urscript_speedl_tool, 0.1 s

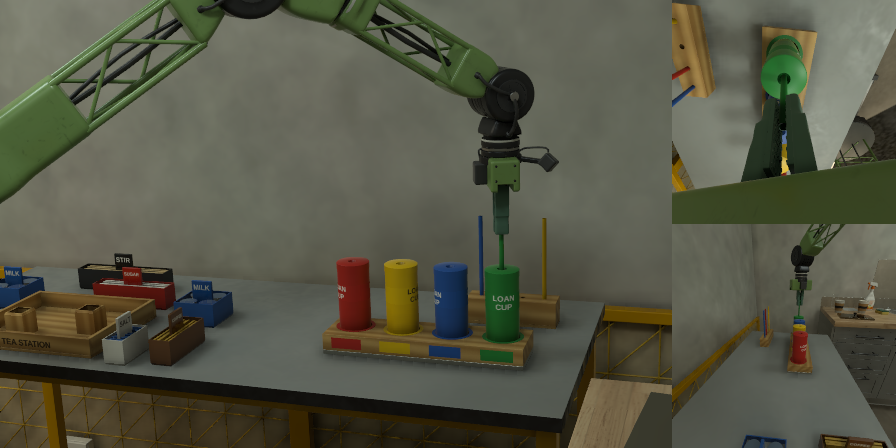R 257 455 1696, 0 100 0, -1 0 -100, 7. Base. Camera 675, -1 24 97, 100 5 0

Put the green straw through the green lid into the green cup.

speedl(in_tool([0.004, 0.001, 0.074, 0.00, 0.00, 0.00]), a=5)
rq_move(236)
set_base([0.000, 0.000, 0.00])
